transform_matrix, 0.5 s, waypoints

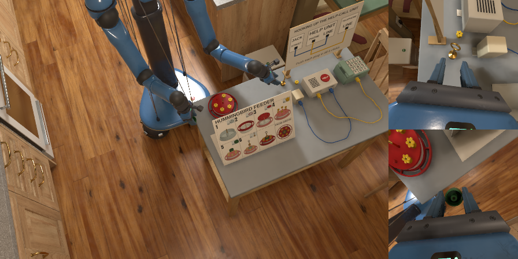R 566 17 119, 11 25 -96, 92 -40 0, 43. L 494 546 72, 9 64 -76, 99 -14 0, 37. Base. Camera 1340 -151 1690, -41 9 -91, 35 93 -7
right matrix: 0.385 0.916 0.111 0.566 0.881 -0.401 0.251 0.017 0.274 0.001 -0.962 0.119; gripper: 0.043
left matrix: 0.105 0.990 0.091 0.494 0.757 -0.139 0.639 0.546 0.645 0.002 -0.764 0.072; gripper: 0.037
base: 0.000 0.000 0.000

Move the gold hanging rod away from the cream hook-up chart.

right matrix: 0.385 0.916 0.111 0.566 0.881 -0.401 0.250 0.017 0.274 0.001 -0.962 0.119; gripper: 0.033
left matrix: 0.088 0.994 0.071 0.496 0.775 -0.113 0.622 0.571 0.626 0.000 -0.780 0.058
